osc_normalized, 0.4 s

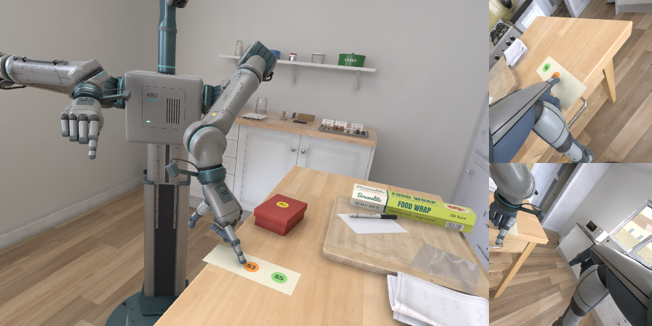R 499 -120 164, 26 5 -96, 95 16 26, 67, tips 7 -18 118, 21 92 122, 6 37 87, -9 32 78, -18 32 70. L 604 152 7, -20 -20 -96, -67 -68 28, 88, tips 15 12 122, 26 -144 87, 6 -39 89, -9 -32 78, -18 -32 70. Camera 1192 103 382, -94 17 -30, 15 98 10

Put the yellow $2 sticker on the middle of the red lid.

[0.000, 0.000, 0.000, 0.000, 0.000, 0.000, -0.45, 0.000, 0.000, 0.000, 0.000, 0.000, 0.000, 0.000, 0.000, 0.000, 0.000, 0.000, 0.000, 0.000, 0.000, 0.000, 0.089, 0.140, -0.010, 0.000, 0.000, 0.000, -0.83, 0.000, 0.000, 0.000, 0.008, 0.028, 0.044, 0.000, 0.000, 0.000, 0.000, 0.000, 0.000, 0.000, 0.000, 0.000]
